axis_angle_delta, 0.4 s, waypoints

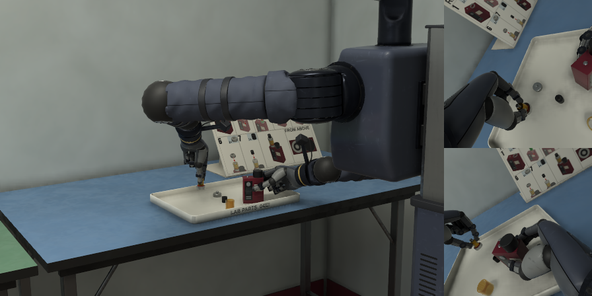R 510 -3 51, 54 73 -42, 80 -60 0, 23, tips 16 27 124, 23 65 126, 7 66 125, -10 43 56, -22 42 51. L 624 108 72, 0 1 -100, -68 73 1, 4, tips 15 -33 124, 17 -58 126, 7 -45 63, -10 -43 56, -22 -42 51. Base. Camera -810 1141 532, 77 -60 -21, -62 -79 -2

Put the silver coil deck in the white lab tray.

right position: 0.0 0.0 0.0; gripper: 0.8; thumb: 0.3 3.1 -1.2; index: -0.2 -1.8 -0.6; middle: -0.1 -1.4 -0.6; ring: 0.0 -0.1 0.0; little: 0.1 -0.1 0.1
left position: 0.2 0.2 -3.5; rotation: 0.06 -0.28 -0.96 1.3; gripper: 0.0; thumb: 0.3 -1.5 -0.5; index: 0.2 1.5 -0.6; middle: 0.0 0.0 0.0; ring: 0.0 0.0 0.0; little: 0.1 0.0 0.1
